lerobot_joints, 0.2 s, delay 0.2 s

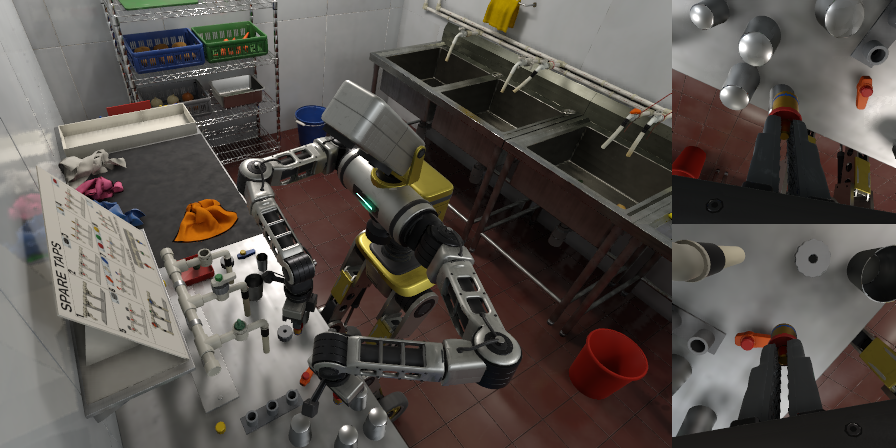R joints 96 -5 -102 87 -84 78 -46, 359 108 163, 0 0 -100, -68 -73 0, 8. L joints 106 70 -105 105 -76 97 -130, 376 339 222, -20 -5 -98, 26 -97 -1, 8. Torso joints 428. Base. Camera 643 662 1095, -41 -61 -68, -86 51 7
{"right_j1.pos": 95.9, "right_j2.pos": -5.2, "right_j3.pos": -101.6, "right_j4.pos": 87.1, "right_j5.pos": -83.6, "right_j6.pos": 78.3, "right_j7.pos": -45.9, "right_grip.pos": 7, "left_j1.pos": 106.3, "left_j2.pos": 69.6, "left_j3.pos": -105.1, "left_j4.pos": 104.8, "left_j5.pos": -75.7, "left_j6.pos": 96.8, "left_j7.pos": -130.2, "left_grip.pos": 7, "t1.pos": 428.1, "forward.pos": 0.0, "left.pos": 0.0, "turn_left.pos": 0.0}

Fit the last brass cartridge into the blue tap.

{"right_j1.pos": 101.9, "right_j2.pos": 7.6, "right_j3.pos": -95.7, "right_j4.pos": 92.8, "right_j5.pos": -78.4, "right_j6.pos": 85.3, "right_j7.pos": -63.8, "right_grip.pos": 0, "left_j1.pos": 106.3, "left_j2.pos": 69.6, "left_j3.pos": -105.0, "left_j4.pos": 104.8, "left_j5.pos": -75.8, "left_j6.pos": 96.8, "left_j7.pos": -130.2, "left_grip.pos": 0, "t1.pos": 428.1, "forward.pos": 0.0, "left.pos": 0.0, "turn_left.pos": 0.0}
